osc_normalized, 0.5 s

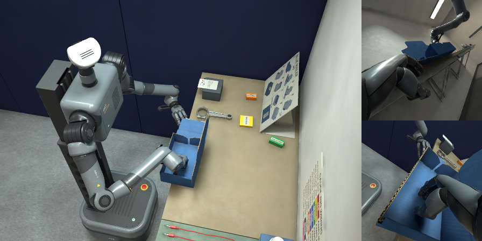R 433 -41 821, 0 -9 -100, 9 99 -9, 31, tips 17 23 123, 26 71 125, 6 70 124, -15 71 121. L 367 308 742, 49 -71 -50, -27 42 -87, 47, tips 17 -15 124, 26 -79 125, 6 -79 124, -15 -79 121. Base. Camera 709 -998 2406, -16 62 -77, 97 23 -2

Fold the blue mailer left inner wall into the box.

[0.000, 0.000, 0.000, 0.000, 0.000, 0.000, 0.29, 0.000, 0.000, 0.000, 0.000, 0.000, 0.000, 0.000, 0.007, 0.000, 0.000, 0.000, 0.000, 0.011, -0.034, 0.158, 0.025, 0.022, -0.004, -0.09, -0.001, 0.027, 0.003, 0.002, -0.022, 0.000, 0.000, -0.022, 0.000, 0.002, -0.028, 0.000, 0.000, 0.000, 0.000]
